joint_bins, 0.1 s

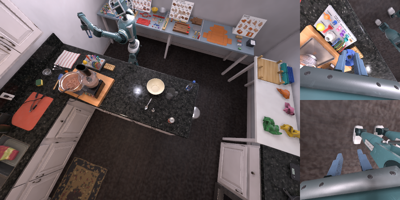R joints 2 26 -114 24 30 19 -113, 3 -334 478, -8 26 -96, -21 94 28, 40. L joints 138 38 -122 87 -63 106 -22, 457 282 1274, -6 26 -96, -87 -49 -8, 21. Torso joints 485. Base. Camera -513 1388 2273, 3 -33 -94, -99 -16 2

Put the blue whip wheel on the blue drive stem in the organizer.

128 128 128 128 128 128 128 94 127 125 124 123 126 128 148 27 128 128 128 128
